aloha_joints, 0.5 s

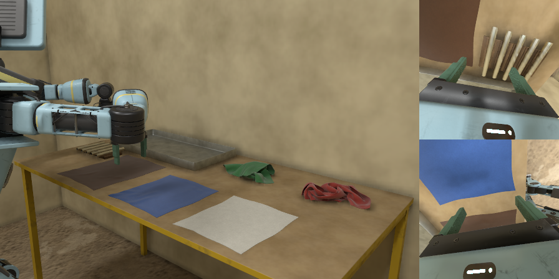R joints 111 62 -83 119 88 -93 -33, 438 -287 931, 0 0 -100, -100 -1 0, 110. L joints 111 18 -83 61 83 -92 44, 633 137 907, 0 0 -100, -2 100 0, 96. Torso joints 406. Base. Camera -407 -1411 1366, 73 64 -26, 66 -75 1
[1.938, 0.309, -1.450, 1.067, 1.447, -1.602, 0.772, 0.87, 1.935, 1.074, -1.444, 2.085, 1.543, -1.624, -0.577, 1.00, 0.406, 0.000, 0.000, 0.000]

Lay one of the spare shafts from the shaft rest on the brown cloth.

[1.888, 0.294, -1.457, 1.032, 1.416, -1.555, 0.753, 0.40, 1.935, 1.074, -1.444, 2.086, 1.544, -1.624, -0.576, 1.00, 0.406, 0.000, 0.000, 0.000]
